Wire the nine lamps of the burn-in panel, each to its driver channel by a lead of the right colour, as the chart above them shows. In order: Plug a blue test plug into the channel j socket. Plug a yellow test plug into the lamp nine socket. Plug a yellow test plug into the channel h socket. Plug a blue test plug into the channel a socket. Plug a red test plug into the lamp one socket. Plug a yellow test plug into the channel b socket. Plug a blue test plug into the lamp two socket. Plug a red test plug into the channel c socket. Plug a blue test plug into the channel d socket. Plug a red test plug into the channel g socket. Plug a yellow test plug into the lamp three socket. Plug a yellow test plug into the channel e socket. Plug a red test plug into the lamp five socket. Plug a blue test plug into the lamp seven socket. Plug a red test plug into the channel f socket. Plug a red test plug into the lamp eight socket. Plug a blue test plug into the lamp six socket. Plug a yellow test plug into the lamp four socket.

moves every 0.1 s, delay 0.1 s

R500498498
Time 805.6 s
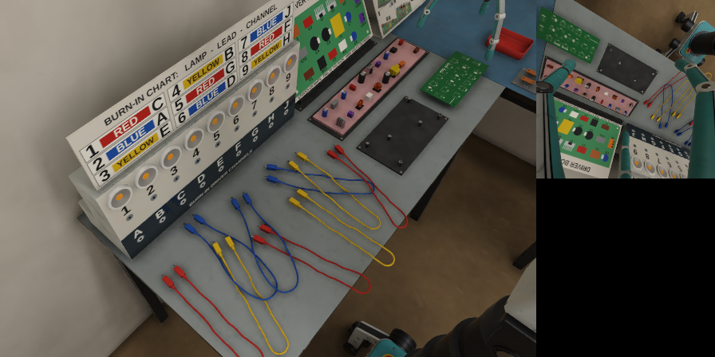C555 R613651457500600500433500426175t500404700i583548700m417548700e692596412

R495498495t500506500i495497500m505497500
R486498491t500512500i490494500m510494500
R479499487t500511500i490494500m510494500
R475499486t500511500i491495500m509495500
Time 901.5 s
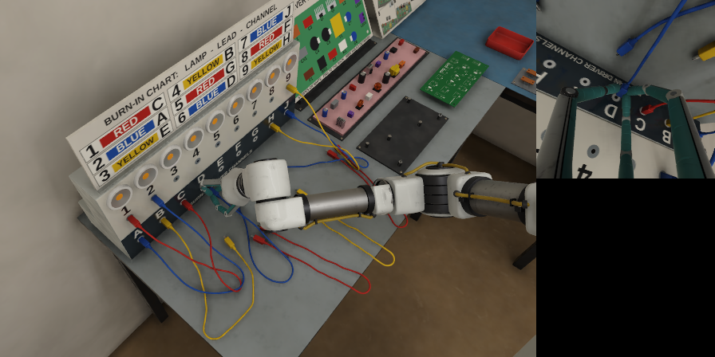C555 R468727394453579540435500424007t500484699i506504697m495504697e591684367

R490500504497505496500t500531487
R489499504t500527490
R491499504
R495499503501501501500t500529489i492480493m508480493
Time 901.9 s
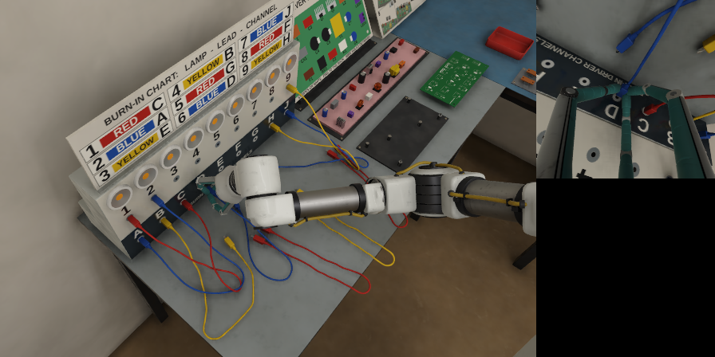C555 R465727395457581540432500427007t500485699i506505697m495504697e586683366

R496499502503500503500
R495499502505500506500
R495498503506500507500t500531488i488478491m511478491
R494498503506500508500t500534486i484476488m514476489
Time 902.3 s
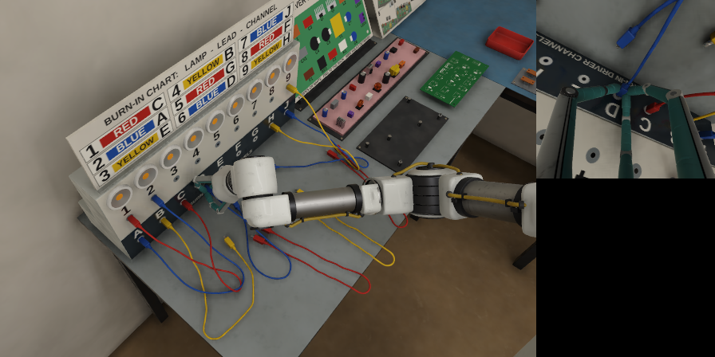C555 R464728397456579542431500427007t500484699i506504697m496504697e586683366

R493497504506500507500t500537483i480474485m517474486
R492497505505500506500i480474486m515474487
R491497506504499504500i481475486
R491496505503499503500t500536485i468483482m529481481
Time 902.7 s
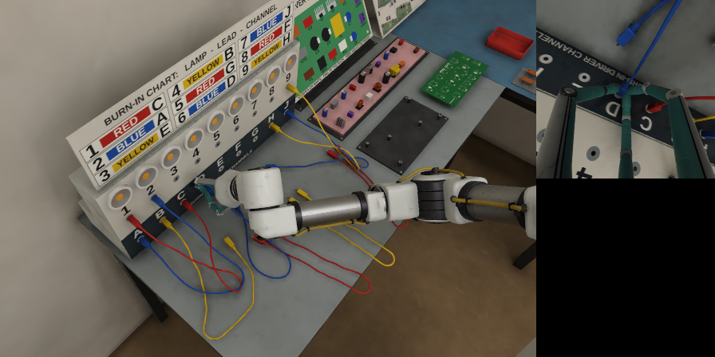C555 R463728397451573547431499428005t500484699i506503696m498503697e588685365

hold
hold
hold
R497499499
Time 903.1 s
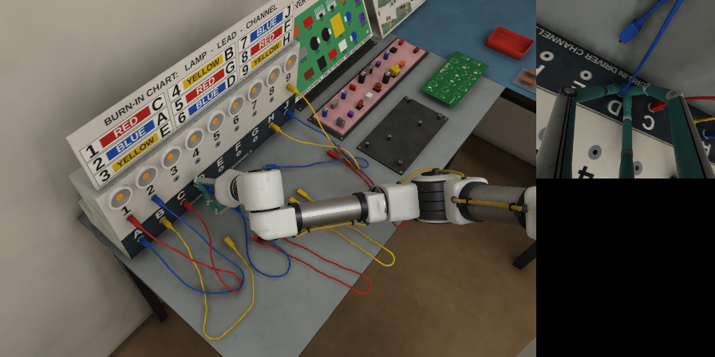C555 R462727398449572548431500428005t500485698i506504696m499505696e588685364

R500500497t500527491i476486488m522484487
R501500497t500509497i492495496m508494496
R501499496t500499500i501500500m501500500
R505496493t500499500m500500499
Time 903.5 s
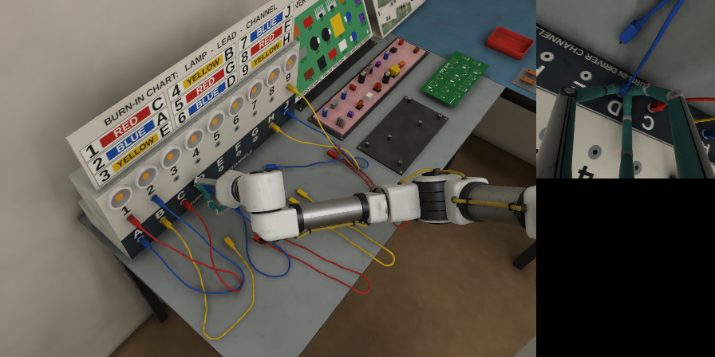C555 R462727398449571548431500428007t500484698i506505696m497505697e589686364

R510491488499499500500t500499499i502500500m500500499
R519485483497497496500t500499499i502501500m499501499
R526480479494495492500i501501500m499501500
R534479477492494489500i502502500m498501500
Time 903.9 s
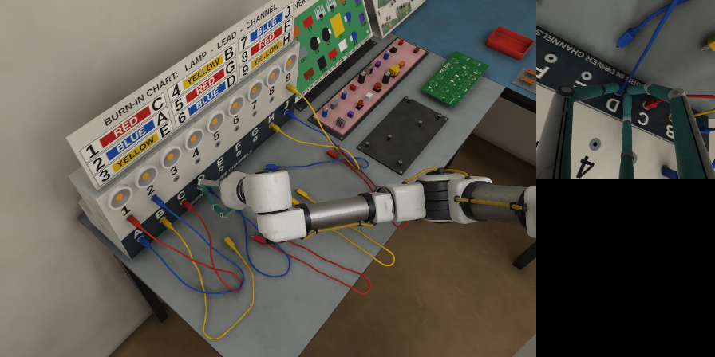C555 R466725394449573546433499426012t500481698i509505697m496506696e592686365

R540482476491493488500t500500501i505502502m491503502
R545487476491493487500t500501501i506503502m490503502
R548491478491493487500t500501501i505502502m492502502
R549496479491493486500
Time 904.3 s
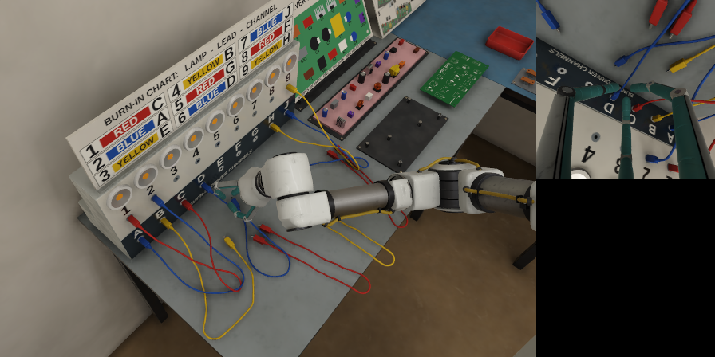C555 R481720385457584534439500421021t500481699i514508699m487509698e598684370

R549499481491492486500m498500501
R541506484491492486500
R532513488491493487500t500499500i501501500
R519517492
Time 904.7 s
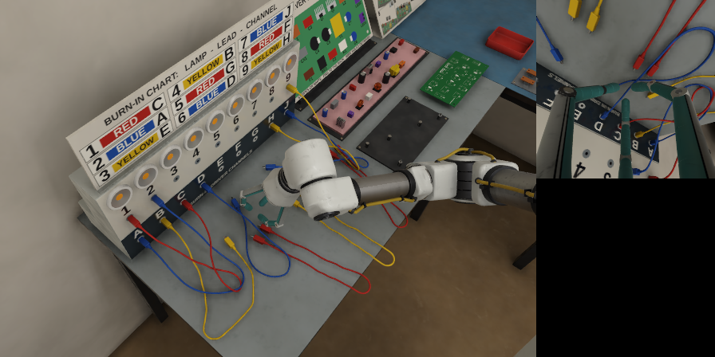C555 R497721378468592521447501415024t500482699i516509699m484509699e606682374

R510517495497498495500
R504511497
hold
hold
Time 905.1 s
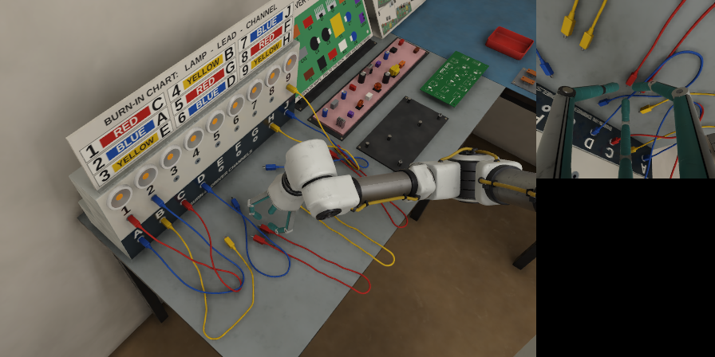C555 R502727377473595516449500414025t500481699i516510699m484509699e608682374

hold
hold
R501504497500499500500
R502509495
R503514493500498500500
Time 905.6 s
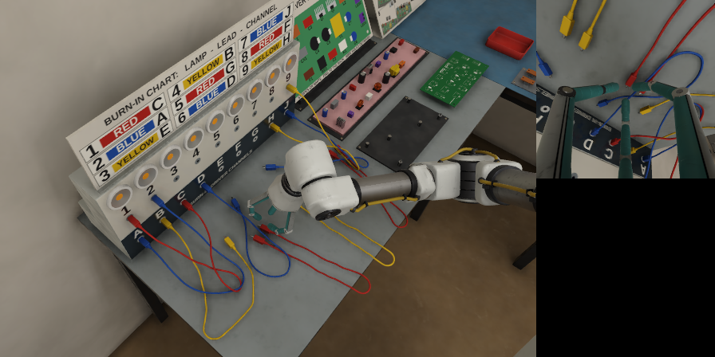C555 R502728376473595516450500414025t500481699i516510699m484509699e608682374

R502515494
R500515495500498500500
R497513496500498500500
R495512496
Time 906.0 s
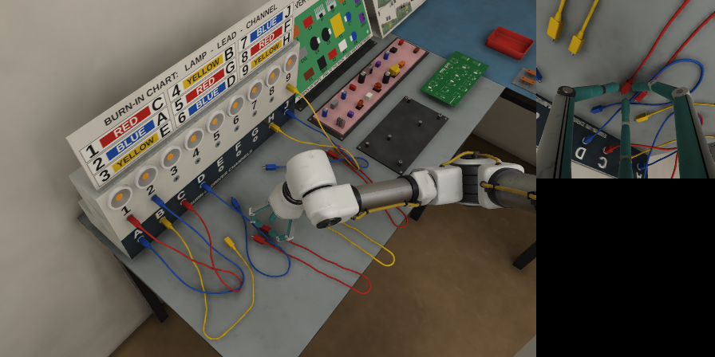C555 R502733375473595515451500413025t500481699i516510699m484509699e610683373

R496511497
R498509498
R499506499
R500504499
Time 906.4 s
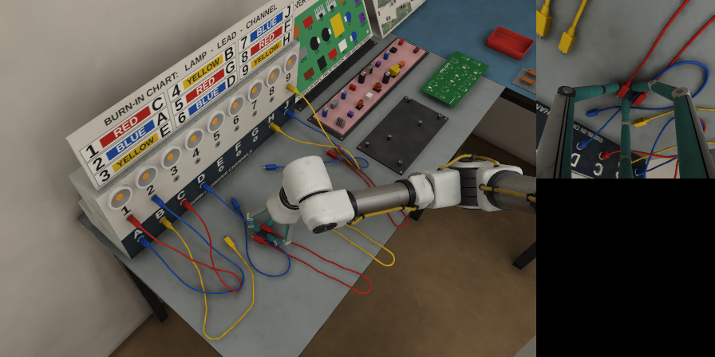C555 R501737374473595515452500412024t500481699i516509699m484509699e609684372

R500503499
Ri502501502
Rt500502500i502500502m502499500
Rt500504500i500499502m504498500
Rt500504500i499499502m504498500
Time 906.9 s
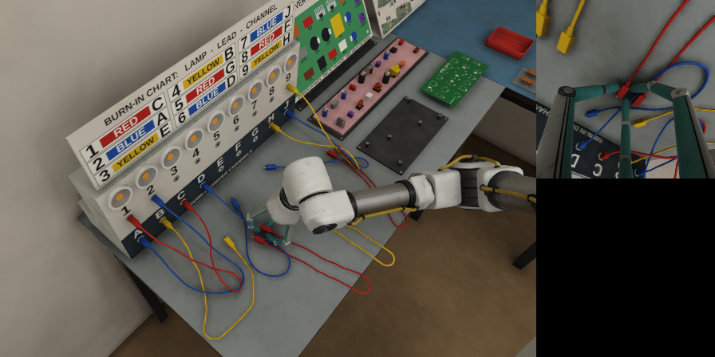C555 R501737374473595515452500412021t500482699i513508698m485508699e609684372

Rt500504500m504498500
Rt500499500i499498501m504497500
Rt500503499i499499500m503498499
Rt500507498i495496499m507495497
hold
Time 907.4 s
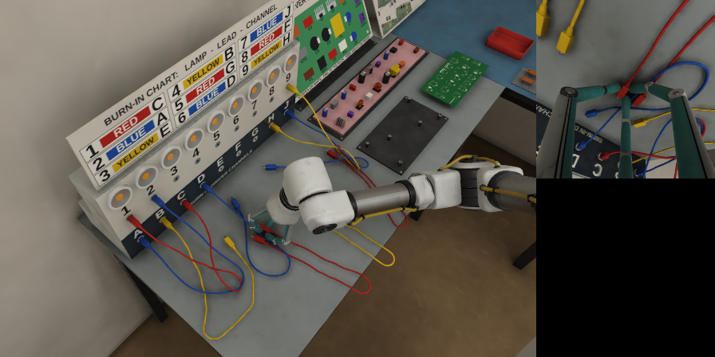C555 R501738374473595515452500412015t500483699i510507698m489507700e609684372

R501501499501500501500
R502502498504500507500m505496498
R504504498508500514500
R506505497510500519500
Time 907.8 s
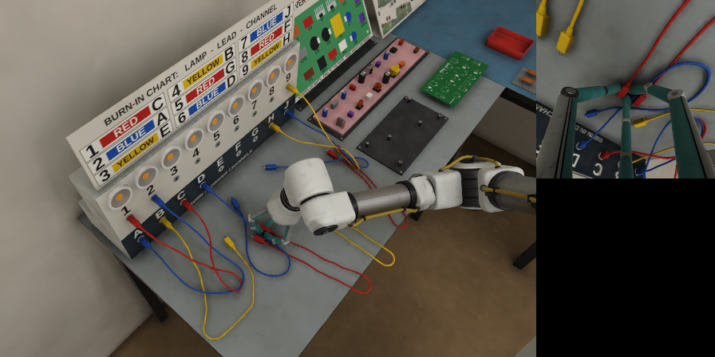C555 R500738374471594516452500412012t500485699i508507698m491507699e611685372

R506505496511500520500
R505505496511500521500
R505504496511500520500
R504503496508499514500
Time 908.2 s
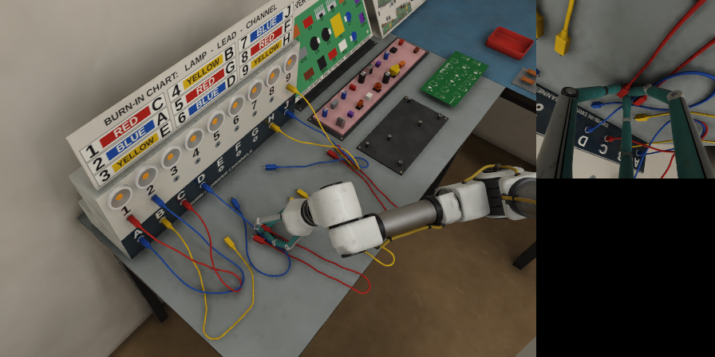C555 R501738374450582527452500412010t500485699i505507697m493507698e626687368

hold
hold
hold
hold
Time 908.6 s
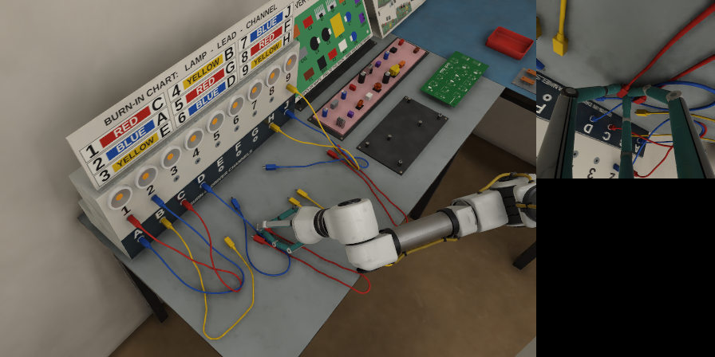C555 R501738374441574532453500412009t500485699i504507697m493507698e633689365

Rt500513496i493492497m511491495
Rt500522492i483486491m522485489
R500496499t500528488i475481485m529481483
R501489499500501500500m529481484
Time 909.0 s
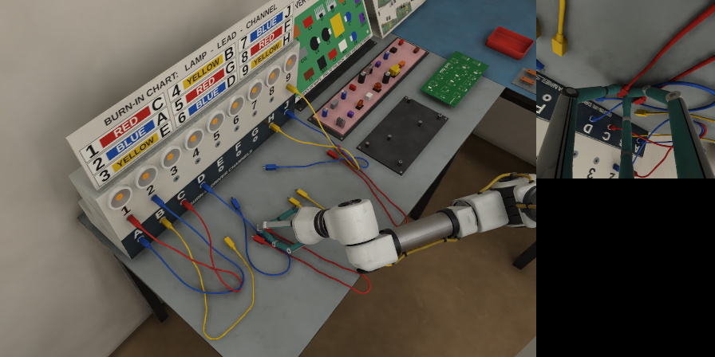C555 R501738374441574532453500412007t500486699i503506696m495506698e633689365

R501478502500502500500t500524491i480483489m524483487
R502470507499504499500t500519493i486486492m519486490
R504469521499504499500
R508473537499505499500
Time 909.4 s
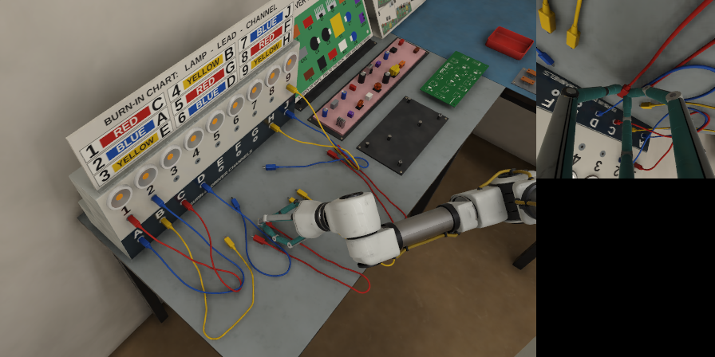C555 R501731376442574533450500413007t500486698i503507696m495506698e632688366

R511482549499505498500
R512488555499505498500
R512493557499505498500
R513495557499505499500
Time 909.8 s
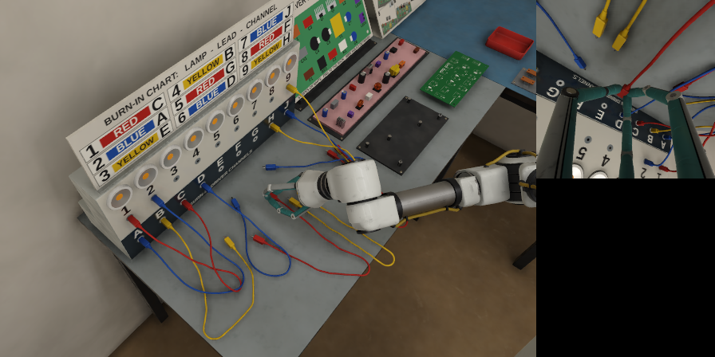C555 R505725393445576535445500416007t500486698i503507697m495506698e634681373

R513495557500505499500
R511496558500505499500
R502498557500505498500
R491501554499505498500
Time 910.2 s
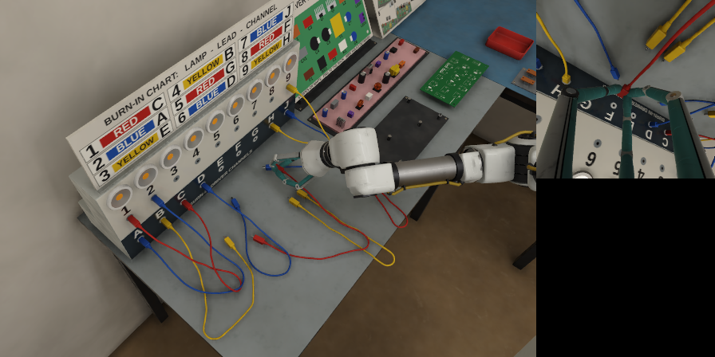C555 R509725414449577538440500420007t500486698i503507697m495506698e637674379

R482503545499506498500
R477504533499505499500
R479503521t500521493i483485491m520485489
R485501513t500519493i485486492m519486490
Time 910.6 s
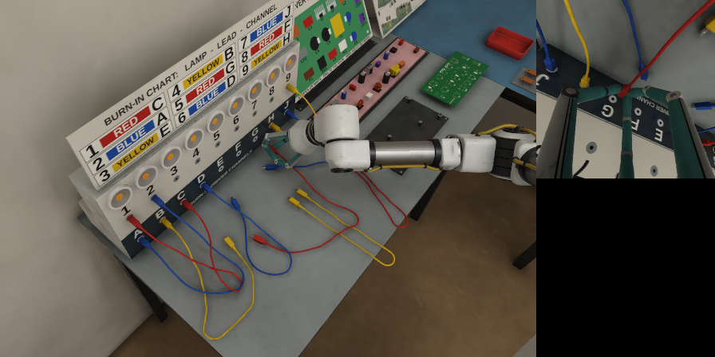C555 R504726430453579539436500423007t500486698i503507697m495506698e629673382

R492500506501501500500
hold
hold
hold
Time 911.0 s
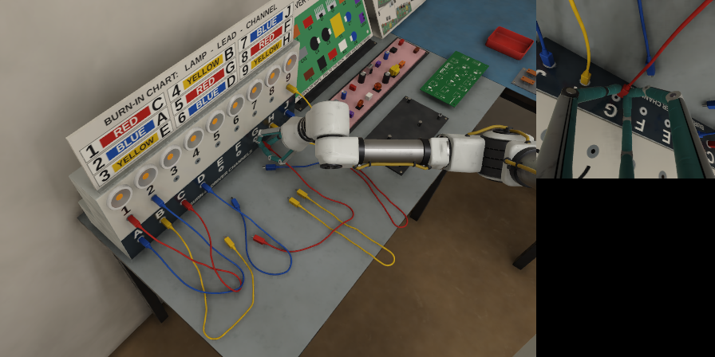C555 R501727433453579540435500424007t500486698i503507697m495506698e623674382

hold
R496499502498501498500t500522492i482485490m522484488
R493500505497502497500t500523491i481484489
R491499506m523483487
R493499505
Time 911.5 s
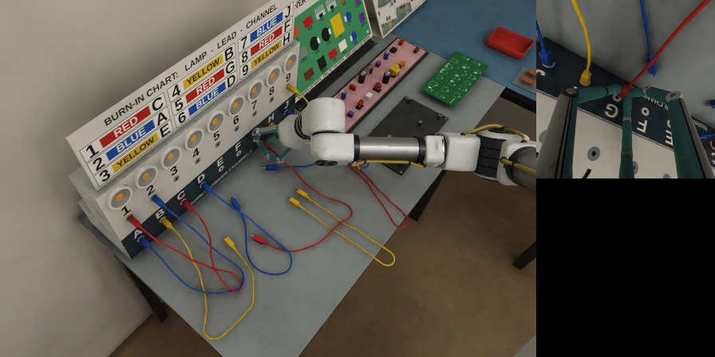C555 R499727434455580539434500425006t500486698i503507696m495506698e621673382

R495498503501500501500
R495498503503500503500
R495499502505500505500
R495499502506500507500t500525490i479483488m525482486
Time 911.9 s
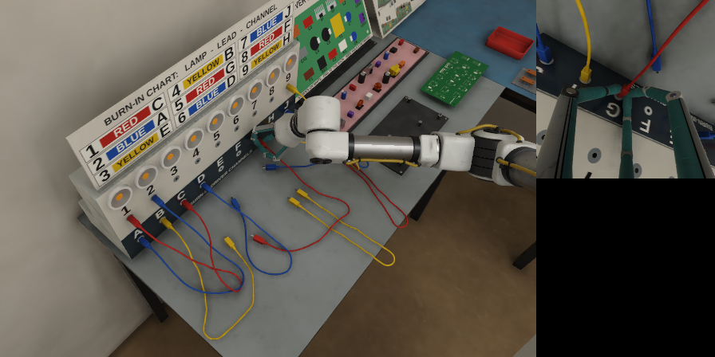C555 R497728436454579540434500425006t500486698i503507696m495506698e618674382

R494498502507500508500t500528489i475481486m528480484
R493498503506500507500t500531487i471479483m531478481
R492497504505500506500t500532486i470478481m533477479
R491497504
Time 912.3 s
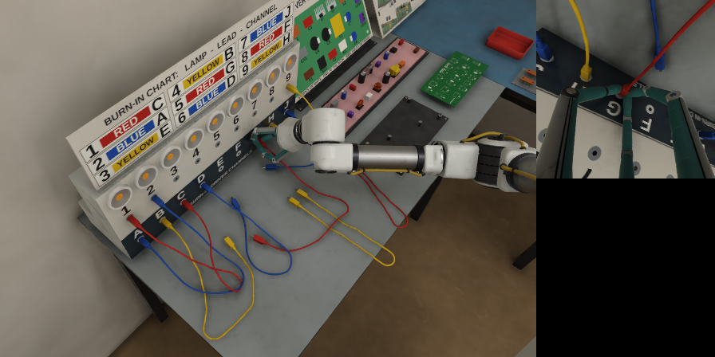C555 R497728436449573546433500426006t500487698i503507696m496506697e621676380

hold
hold
hold
R498498499
R501499498t500524491i477483487m525482486
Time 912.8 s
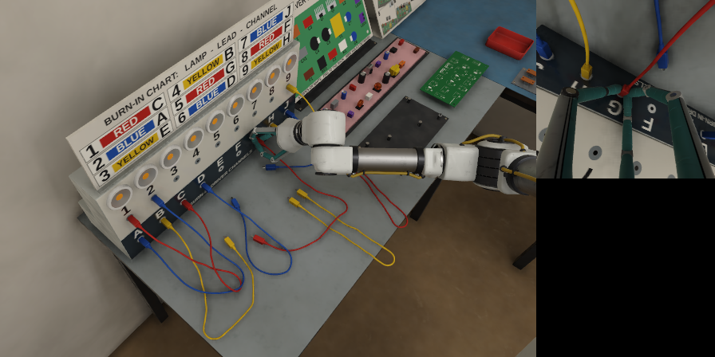C555 R496727437448571547433500426006t500487698i503506696m497506697e621677379

R502499497t500508497i492494496m509494496
R502498497t500499500i501500500m501500500
R506495493t500499500m500501500
R512490488t500499500i502501500m499501499
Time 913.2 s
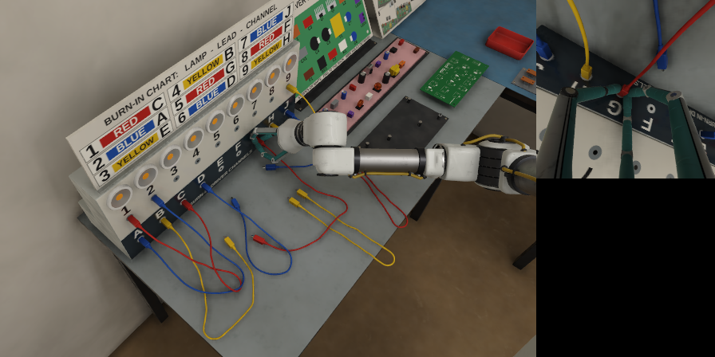C555 R496727437447571547433500425008t500485698i504507697m495507698e622677379

R520484481497499497500t500499499m499501499
R525479474494499492500t500498500i502501500m498501500
R527479465491499489500i505502501m495502501
R526482456490499488500t500499501i507501502m493502501
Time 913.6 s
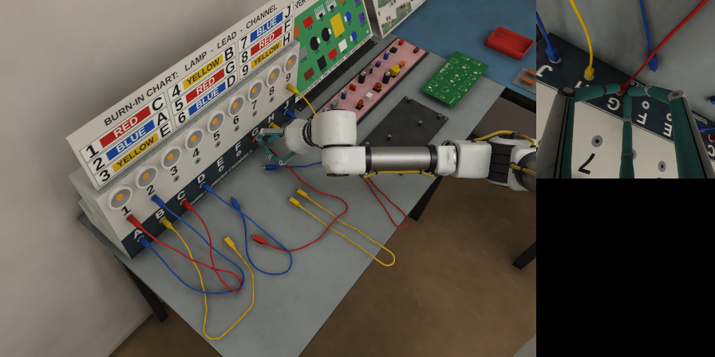C555 R502723431449574545434500425013t500483698i506508697m493508698e628674381

R524488450489499488500i507501502m493501501
R522492446489499487500i505500502m495500501
R519496445489499487500i503500501
R518499446490499487500
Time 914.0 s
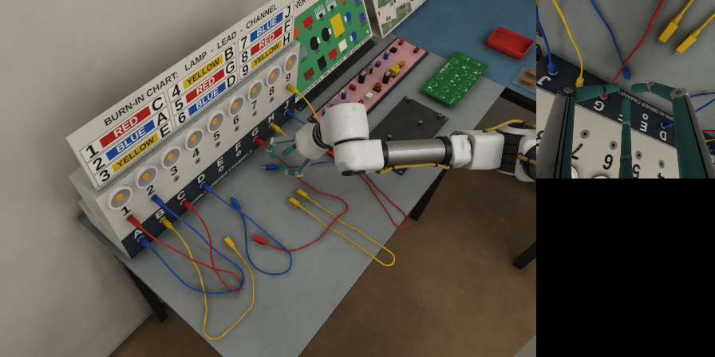C555 R511720415460585534434499424023t500481699i514509699m485509699e630670383

R515505453490499487500i501500500
R511512463490499488500m499500500
R507517476493500491500
R503517487496500495500
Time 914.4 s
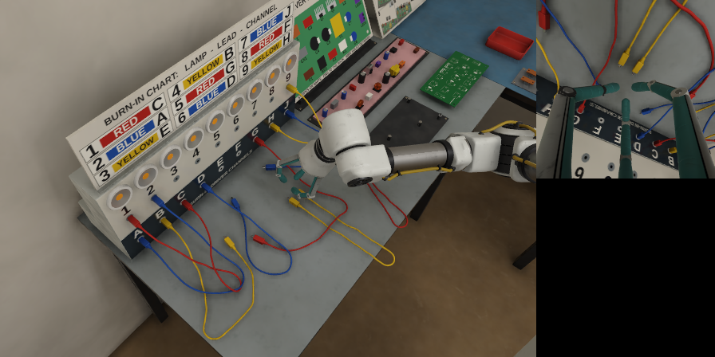C555 R518722398472593524435500424024t500481699i516509700m484509699e627671383

R502511494
R501505498
hold
hold
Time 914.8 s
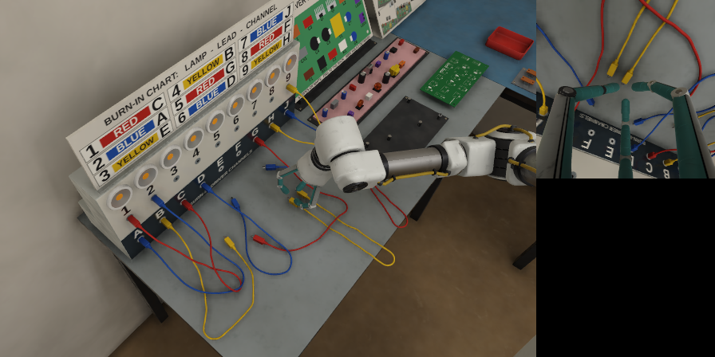C555 R519727395477595520435500424025t500481699i516509700m484509699e626673382

hold
R501504498
R501511498500499500500
R501519497500498500500
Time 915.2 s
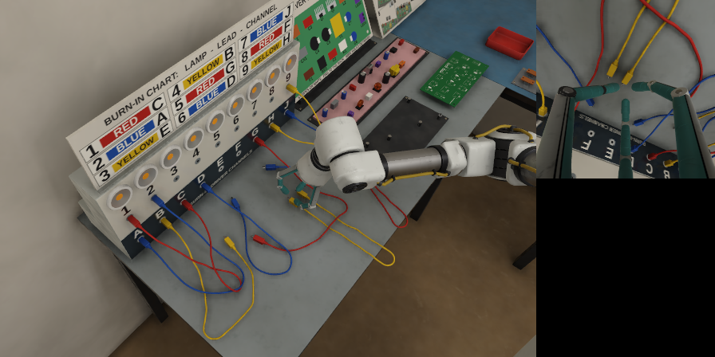C555 R519728395477595520435500424025t500481699i516509700m484509699e626673382

R501522497
R501520497
R501515498
R500510499
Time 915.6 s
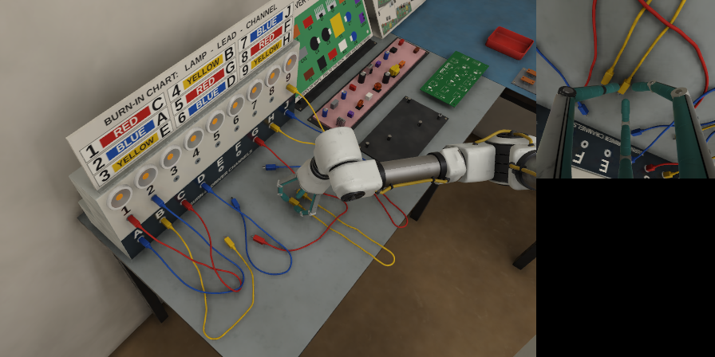C555 R519736394476595519437500423025t500481699i516509700m484509699e627675380

R501507499
hold
Ri502501501
R500502499
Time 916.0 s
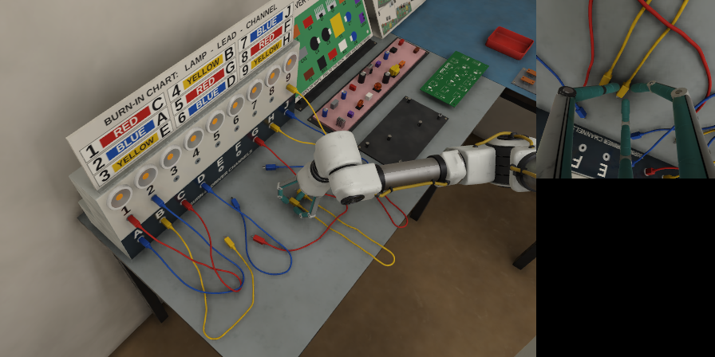C555 R519737394476595520437500423023t500481699i514509698m484509699e627675380

Rt500504500i499498501m504498500
hold
Rt500504500i498498501m504498500
Rt500499500i503501501m504497500
Rt500502499i500499500m503498499
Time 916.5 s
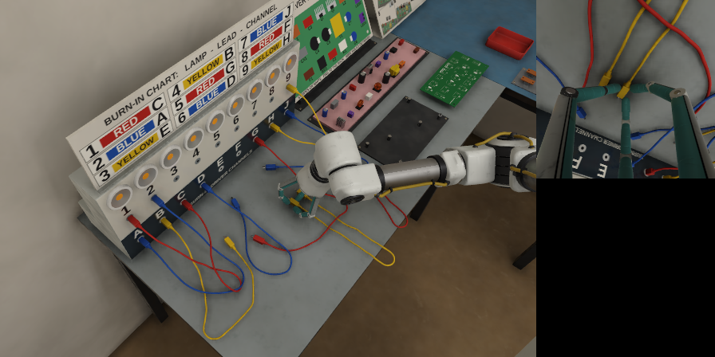C555 R519737394476595519437500423018t500484699i512508698m487508699e627675380

Rt500506498i496497499m506496498
R501502499503500504500m505496497
R503503498508500510500m505496498
R505504496512500515500
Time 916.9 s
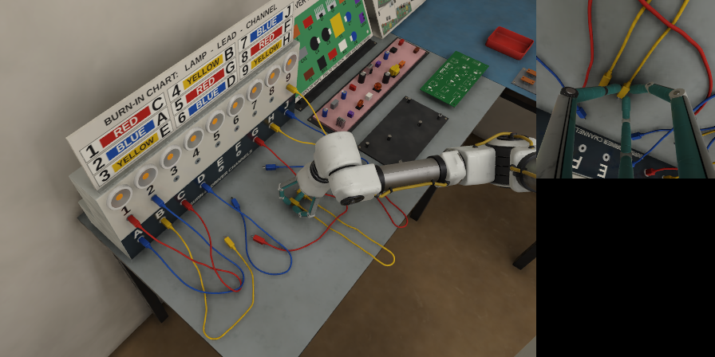C555 R519738394475595520437500423014t500485699i510507698m490507699e628675380

R505504495514500517500i500497500m503496499
R505504495515500518500
R504504495515500518500
R504504496513499515500i503497501m502495498
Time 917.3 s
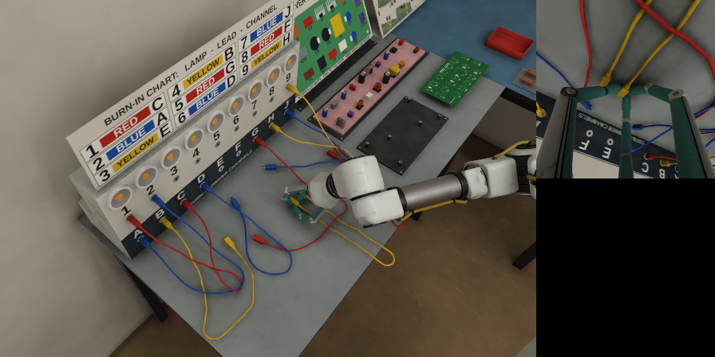C555 R519738394458584534437500423012t500485699i507507697m491507699e640677375

R502503497508499510500
Ri505497502
hold
hold
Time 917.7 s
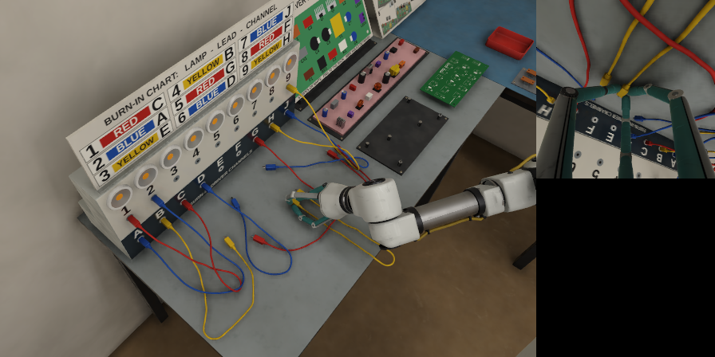C555 R519738394447574542437500422011t500484699i506506696m491506698e647679370

hold
Rt500513496i499492499m509491496
R500501500t500523491i488485493m520484490
R500496500t500529488i481480489m526480485
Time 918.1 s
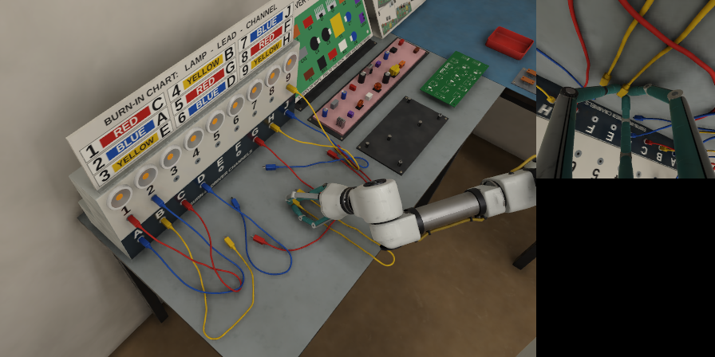C555 R519738394447573542437500422010t500484699i506506696m491506698e647679370

R500489499m523480486
R500476499500501499500t500525490i485482491m516482489
R499464498t500519493i492485495m509485494
R494452496499501499500
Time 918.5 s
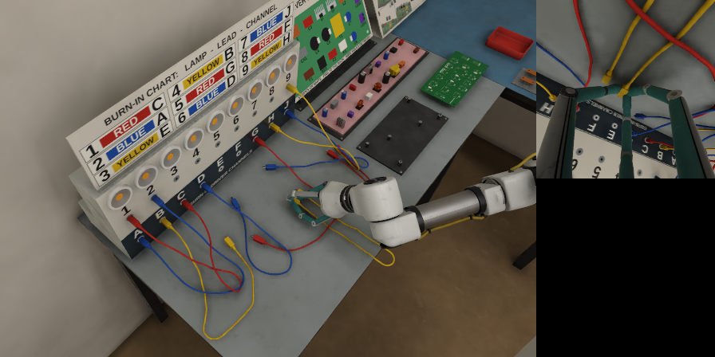C555 R519735394447574543437500422006t500485698i505505696m496505697e647678371

R486446493t500522492m509485494
R471450487499500498500t500519494i485489493m515489492
R458461480499500498500
R447471475
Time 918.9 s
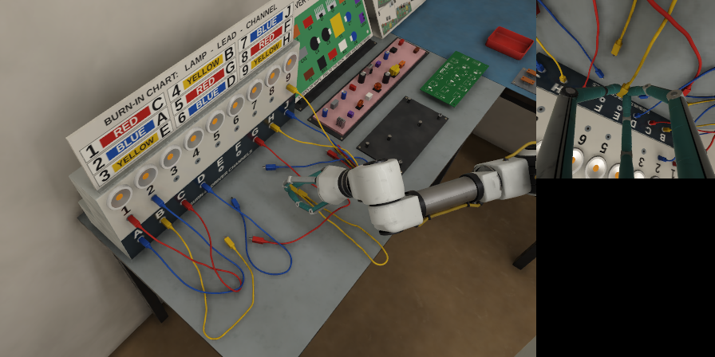C555 R515718392448575542436500423007t500485699i505505696m495505697e640677376

R443478473499501498500
R442479472
R442480472499501499500
R442481472499500499500
